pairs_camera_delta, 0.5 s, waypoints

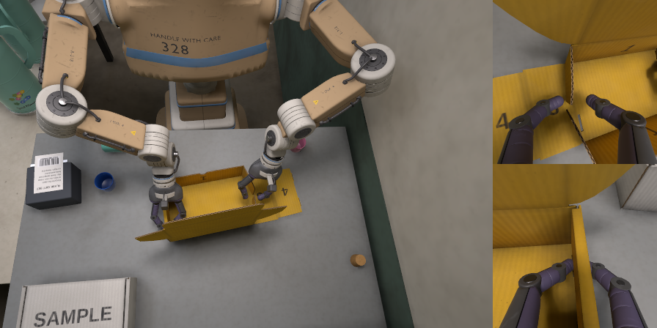R -227 184 914, -1 89 45, -99 6 -14, 3, tips 0 -8 145, 0 12 146. L 21 96 926, -29 69 66, -94 -9 -32, 31, tips 0 24 145, 0 -24 146. Base. Camera 960, 10 -35 -93

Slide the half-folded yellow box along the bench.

R: position x=+1 y=+1 z=-1 rotation rx=-0.2 ry=+0.2 rz=-0.1 grip=-3 thumb thumb_x=+0 thumb_y=+11 thumb_z=-6 index index_x=+0 index_y=-22 index_z=-11 | L: position x=-30 y=-13 z=-34 rotation rx=+11.6 ry=-15.8 rz=+8.8 grip=+9 thumb thumb_x=+0 thumb_y=+4 thumb_z=+1 index index_x=+0 index_y=-4 index_z=+0 | base forward=+0 left=+0 turn_left=+0.0
